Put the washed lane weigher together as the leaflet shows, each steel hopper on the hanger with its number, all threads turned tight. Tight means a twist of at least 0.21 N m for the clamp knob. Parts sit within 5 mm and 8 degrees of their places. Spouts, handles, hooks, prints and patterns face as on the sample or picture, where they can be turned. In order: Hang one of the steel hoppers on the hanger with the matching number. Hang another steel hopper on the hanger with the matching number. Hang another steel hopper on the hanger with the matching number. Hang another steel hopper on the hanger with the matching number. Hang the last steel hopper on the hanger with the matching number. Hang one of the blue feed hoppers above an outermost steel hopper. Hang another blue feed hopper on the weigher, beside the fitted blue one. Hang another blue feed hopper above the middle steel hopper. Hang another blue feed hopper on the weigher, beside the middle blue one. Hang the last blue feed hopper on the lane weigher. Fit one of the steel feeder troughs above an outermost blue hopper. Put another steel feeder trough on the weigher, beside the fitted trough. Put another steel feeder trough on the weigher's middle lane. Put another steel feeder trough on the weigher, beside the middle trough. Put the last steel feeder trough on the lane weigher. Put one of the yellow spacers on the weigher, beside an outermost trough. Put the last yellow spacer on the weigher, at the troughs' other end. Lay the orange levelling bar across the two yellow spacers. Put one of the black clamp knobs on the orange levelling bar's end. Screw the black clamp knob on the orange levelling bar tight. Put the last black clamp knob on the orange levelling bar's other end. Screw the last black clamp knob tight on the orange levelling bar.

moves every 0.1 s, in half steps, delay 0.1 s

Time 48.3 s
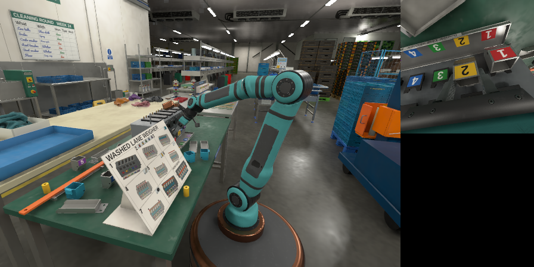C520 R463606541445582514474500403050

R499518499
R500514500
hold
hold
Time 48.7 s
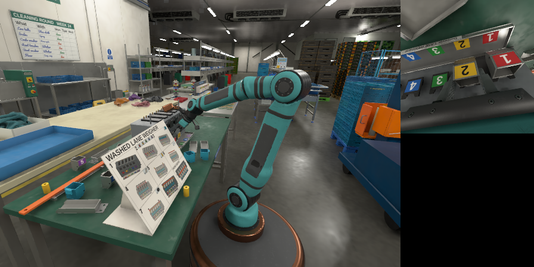C520 R463609541445582515474500403050

hold
hold
R500500497501500499523
hold
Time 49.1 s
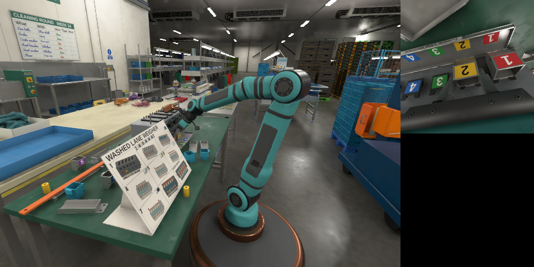C520 R463609541445582515474500403053

hold
hold
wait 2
R509486498
R516470494
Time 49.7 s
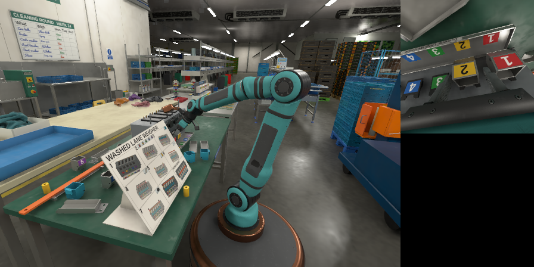C520 R463610541445582515474500403073

R523440490499500499500
R523412487497498494500
R509384486496494487500
R494368484497490481500
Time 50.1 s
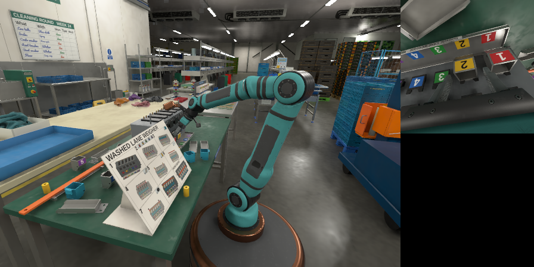C520 R466601540446583514475500403073

R478358485495488477500
R470356484494488476500
R457358482494486473500
R444364480494486473500
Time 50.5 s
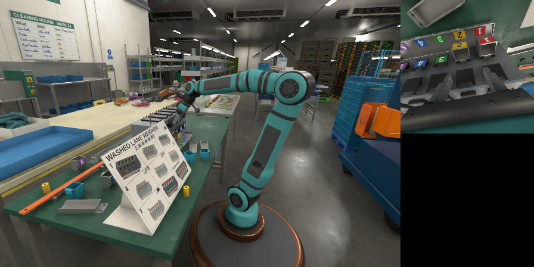C520 R463580538456589509480500402073

R422382474494484470500
R402402470496484469500
R383430463496484469500
R370456461497486470500
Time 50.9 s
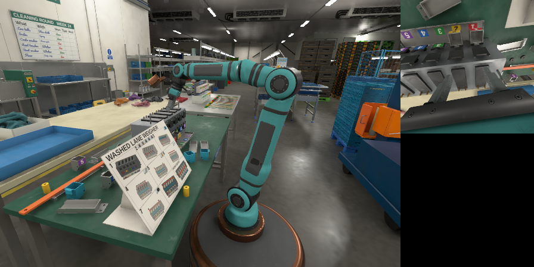C520 R451562534470595504489500401073

R362478458497486473500
R359492458498486474500
R359506458498486474500
R362520461498486474500
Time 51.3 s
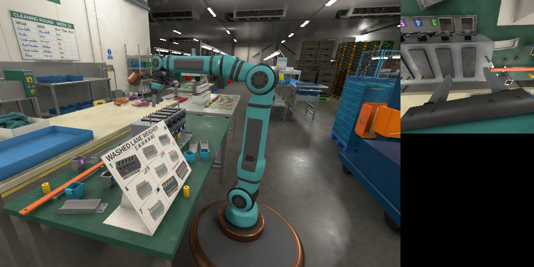C520 R430559528485599501496501400073

R367540461499486472500
R376558464499486472500
R388580466500486473500
R402598470500486473500
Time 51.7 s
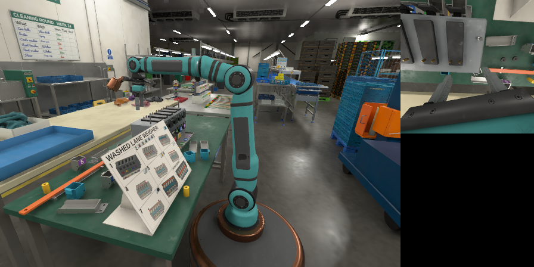C520 R410565523500600500503500400073

R416612473501486475500
R426622478503486473500
R430628480503486473500
R434630481504488475500
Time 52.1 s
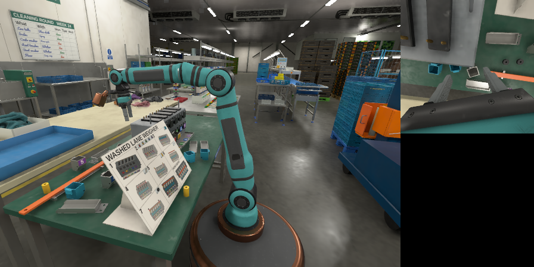C520 R396582519514599502511500401073

R437626481503488476500
R441618483502488479500
R454594485502490482500
R467570490502494487500
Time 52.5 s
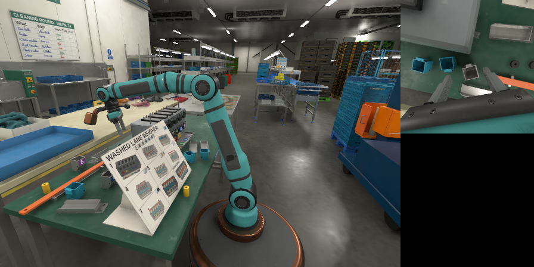C520 R386601516526596504517500402073

R483540494502496493500
hold
R497504497
hold
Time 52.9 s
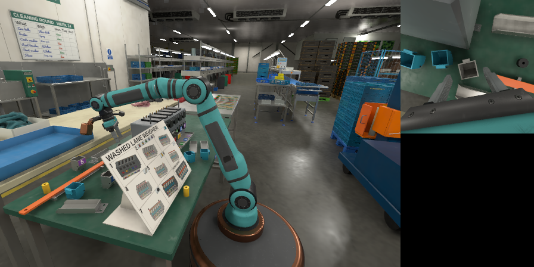C520 R383609515530595506520500402073

hold
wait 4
R504496499
hold
hold
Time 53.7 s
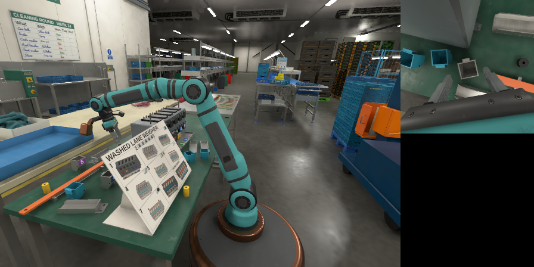C520 R383609515530595506520500402073

R504506499
R503520497
R503544497
R503562497
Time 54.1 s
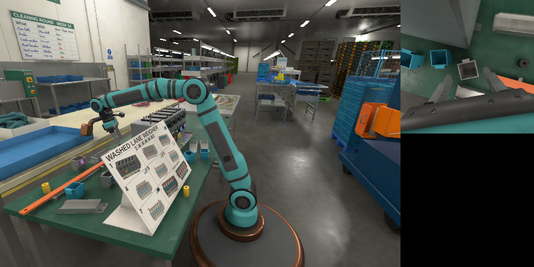C520 R383611515530595506520500402073

R503564497
R503552497
R503532497
hold
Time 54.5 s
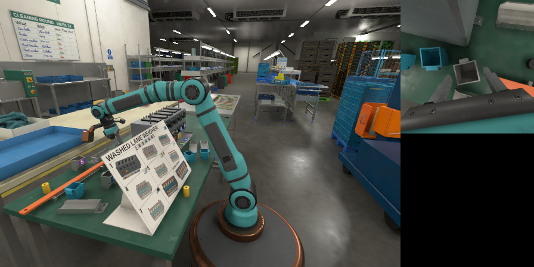C520 R383620515530595506520500402073

hold
R501498499500500500467
hold
hold
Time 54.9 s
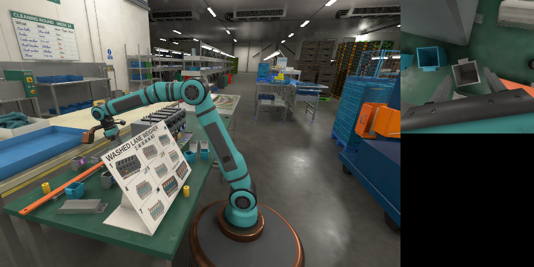C520 R383621515530595506520500402050

hold
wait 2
R501482499
R501464499500504500500
R503426497499516501500
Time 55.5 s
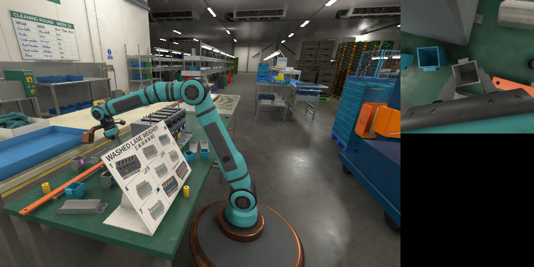C520 R383620515531595506520500402049

R502394496497530503500
R502364496497548506500
R502350493497562506500
R500342492497572506500
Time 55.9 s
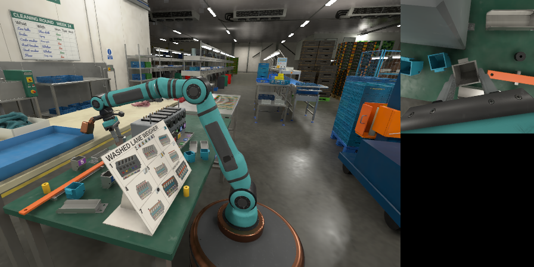C520 R383602514529596498499499400049

R500340492497578508500
R499340493497580508500
R502342496498580507500
R511348501498580507500
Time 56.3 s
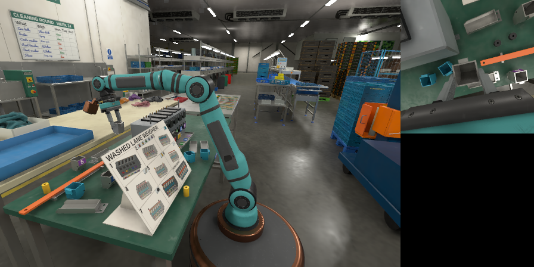C520 R383579513522597486459496409049

R525358507500582506500
R547378514500584506500
R568398522500584503500
R593426534500584500500
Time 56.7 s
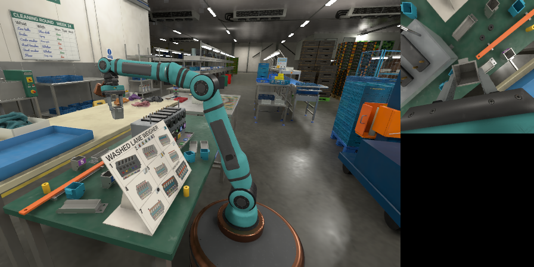C520 R389558516510597478421494439049

R613448544500584500500
R628468551499580499500
R638482553499578499500
R642492555497576497500
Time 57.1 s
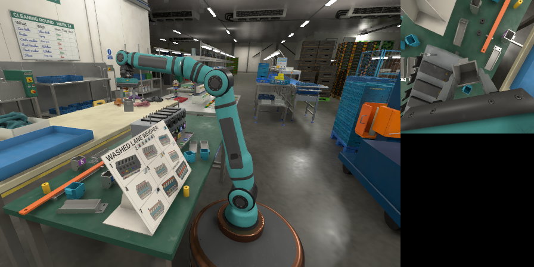C520 R405553523501597475404494473049

R643496556497576497500
R643496556496576496500
R644496558496576496500
R644496558497576497500
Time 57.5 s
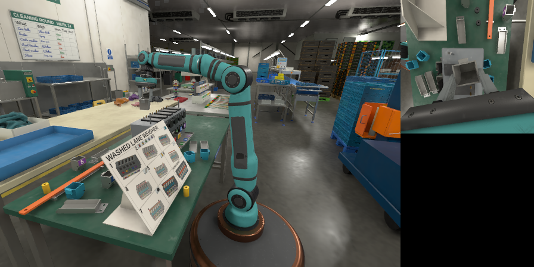C520 R426553532492596474401496514049

R644498558497574497500
R643496559496574498500
R643498559496574498500
R643498562497576500500
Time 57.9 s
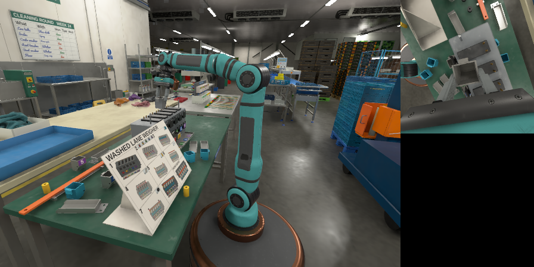C520 R448553541483596476414497551049

R641504561497578500500
R635516556497580500500
R621534553497582500500
R601558546497582500500
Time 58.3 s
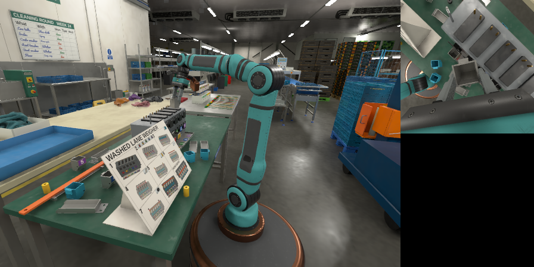C520 R468555550474595483443499582049

R580582538500584500500
R555608528500582500500
R534630520500582500500
R519644512500580500500
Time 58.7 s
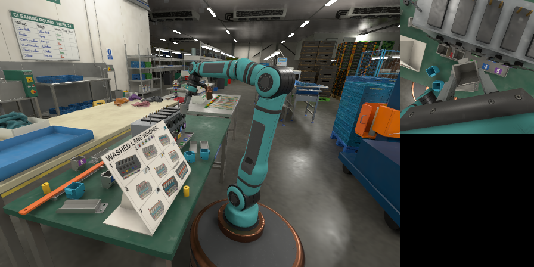C520 R478569555469595495483499599049

R507650510500576500500
R488644508501564499500
R471630510501548499500
R461602511501530499500
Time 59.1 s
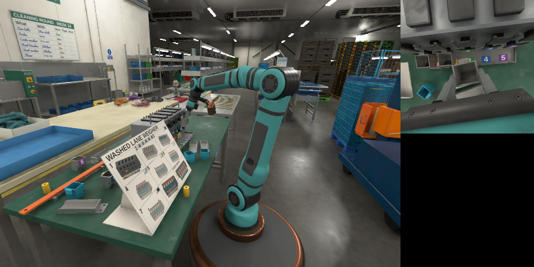C520 R478592557470595507520499598049

R464570511
R476538506
hold
hold
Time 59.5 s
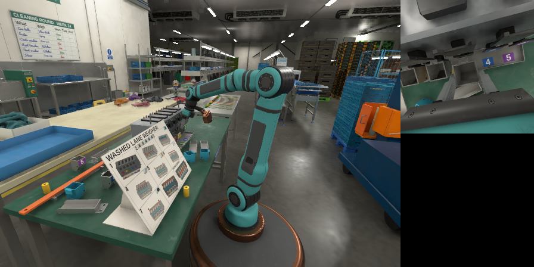C520 R473601559471595509526499596049

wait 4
R497498500
R491498502
R484500503
R483504505
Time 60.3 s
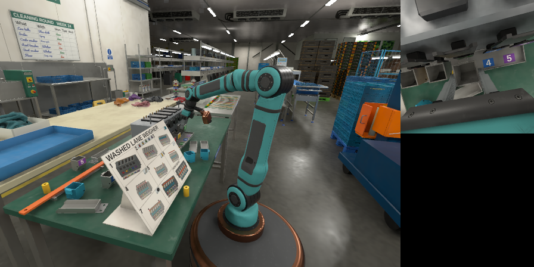C520 R472602559471595509526499597049

R486510502
R491516502
R497520500
R499524499
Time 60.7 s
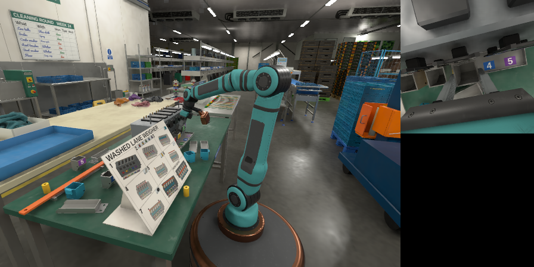C520 R470603560471595509526499597049

R499524499
R499522499
R500518500
R501514499
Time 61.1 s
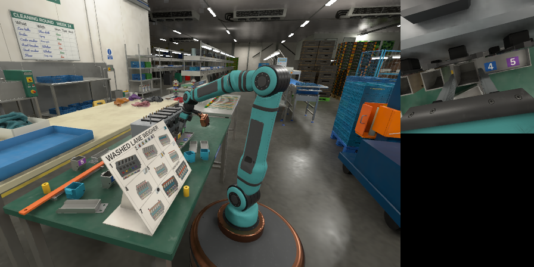C520 R469607560471595509526499597049

R501508499
hold
hold
hold
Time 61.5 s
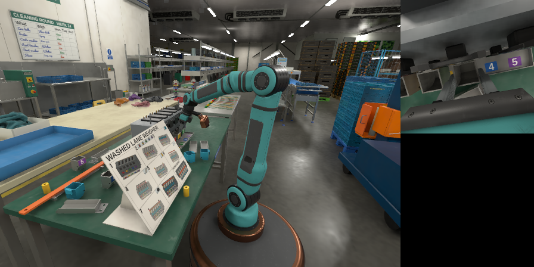C520 R470609560471595509526499597049

R501498499500500500523
hold
hold
hold
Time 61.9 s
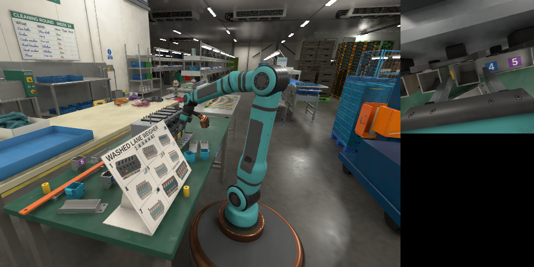C520 R470609560471595509526499597072

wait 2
R506482497
R512464495
R519432491500488500500
R528406486500474500500
R531386480501452499500
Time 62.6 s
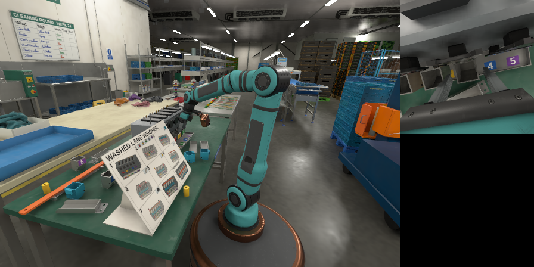C520 R471604559471595508524499597072

R532376476500434497500
R532374473502422496500
R535374473502416496500
R535374473503416497500
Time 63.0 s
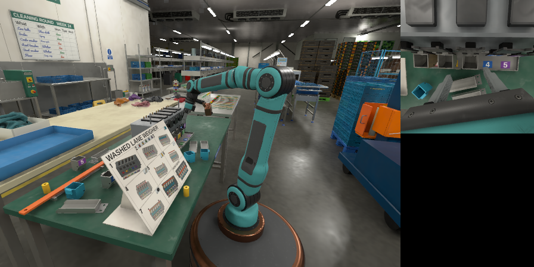C520 R476586556471596499491498600072

R535374473503414497500
R535372473503414497500
R535374473503414497500
R532376473503414497500
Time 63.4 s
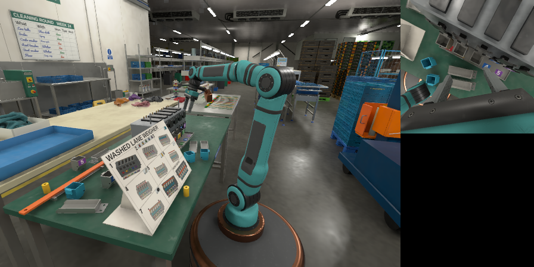C520 R481566552475596488448497586072

R528382472504414499500
R520392468504414499500
R509406462504414499500
R495422456503414500500
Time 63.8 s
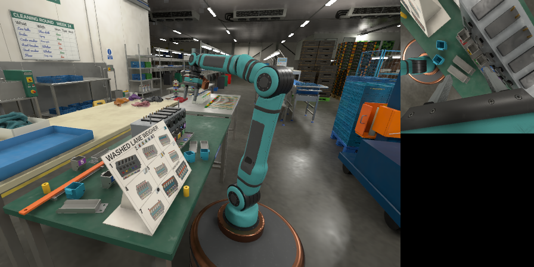C520 R485549548483597481416496554072

R481438450503414500500
R466454445501414499500
R452470438501414499500
R437486430501414499500
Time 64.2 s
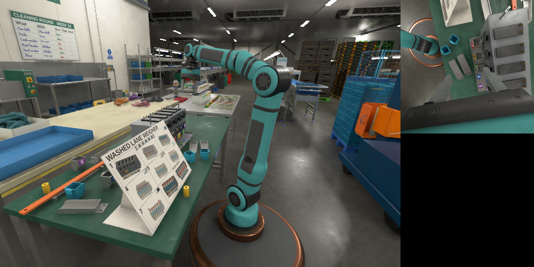C520 R482540541493597478401496511072

R426500424501414501500
R417510421501414501500
R410518419501414501500
R408522419500414500500
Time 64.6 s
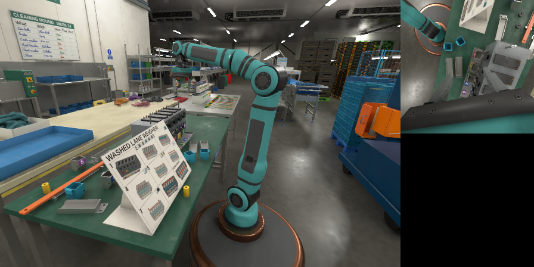C520 R471539530504598478406496466072

R406522418501414501500
R406522418501414501500
R405522419501414501500
R405522419501414501500
